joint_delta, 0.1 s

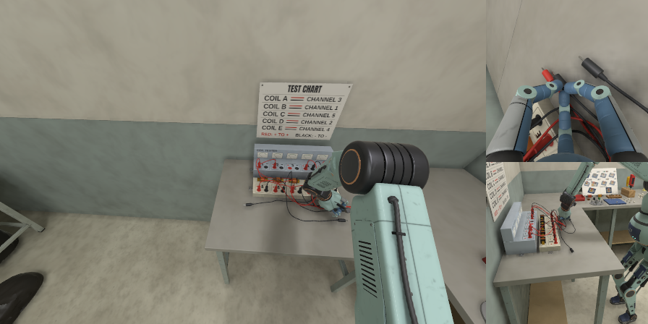R joints 5 44 98 -66 46 -44, 514 -211 16, 6 -67 -74, -6 74 -67, 5, tips 0 -17 147, 7 0 142, -8 -1 142. Torso joints 282. Base. Camera 56 215 691, 75 5 -66, 6 -100 0

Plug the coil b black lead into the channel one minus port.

R500482504512506482501t500502499i484496490m516497490 B500500500
